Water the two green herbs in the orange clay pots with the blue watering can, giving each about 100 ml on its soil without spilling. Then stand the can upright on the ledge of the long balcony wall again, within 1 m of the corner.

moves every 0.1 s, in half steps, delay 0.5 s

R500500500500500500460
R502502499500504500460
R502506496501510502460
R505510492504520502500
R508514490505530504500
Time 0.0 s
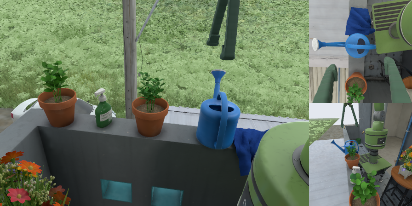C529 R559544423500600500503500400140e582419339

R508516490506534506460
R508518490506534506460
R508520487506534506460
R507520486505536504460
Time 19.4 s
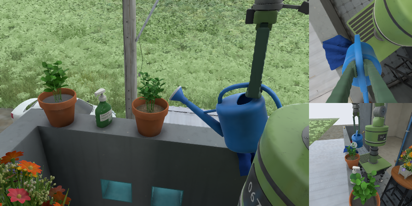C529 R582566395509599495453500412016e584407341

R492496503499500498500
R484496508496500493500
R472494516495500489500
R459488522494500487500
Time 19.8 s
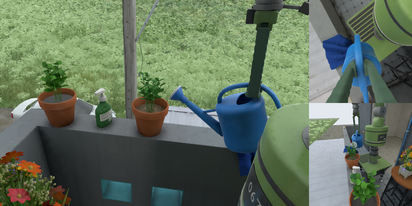C529 R582566395509599495453500412016e585407341

R452476525491500482500
R448466527486500478500
R453454526486500475500
R461448521489500479500
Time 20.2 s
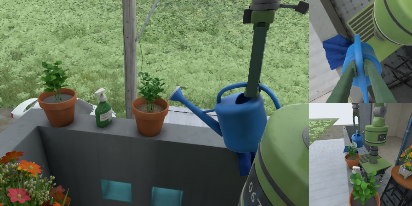C529 R581565396512599494453500412016e583408342

R472450516492500481500
R479460511493500486500
R484474508496500491500
R491486504497500495500
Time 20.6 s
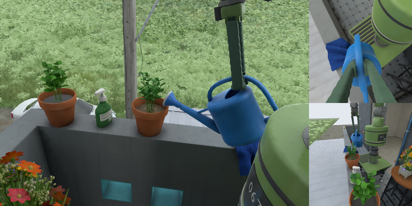C529 R571561401528595484453500412016e573412352

R498492501
R500496500
hold
hold
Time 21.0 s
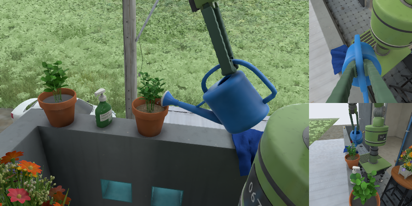C529 R564551405543587477453500412016e564417359

R500496500499500496500
hold
R500498500499500498500
hold
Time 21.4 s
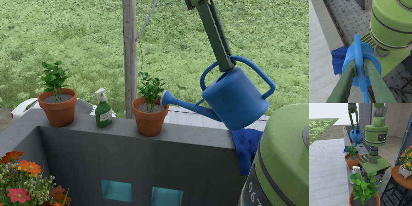C529 R563550406544586476453500412016e563418359

hold
R498496501
hold
hold
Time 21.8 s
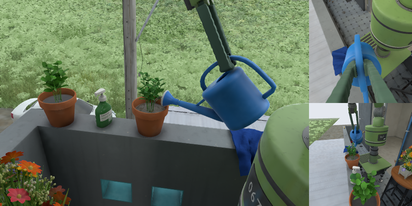C529 R563550405545586476453500412016e562418360

hold
hold
hold
hold
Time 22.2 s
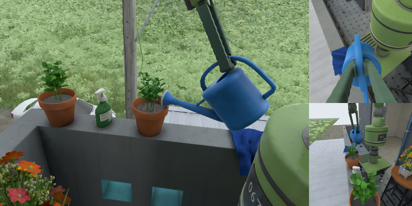C529 R563550405545586476453500412016e563418360

hold
R498498501
hold
hold
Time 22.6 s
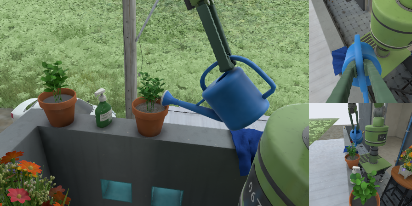C529 R563550405545586476453500412016e562418360

hold
hold
hold
hold
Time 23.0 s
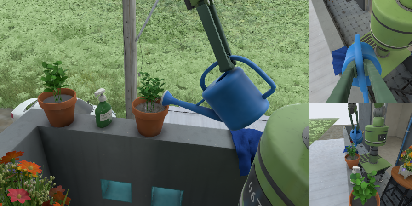C529 R563550406545586476453500412016e562418360

hold
hold
hold
R503502498501500502500
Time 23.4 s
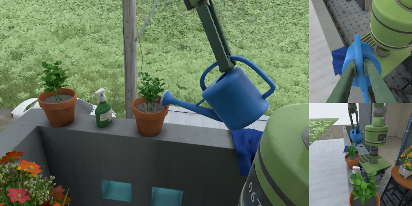C529 R563550406545586476453500412016e562418360

R508512495503500505500
R520526490506500513500
R528538484510500520500
R540544476514500525500
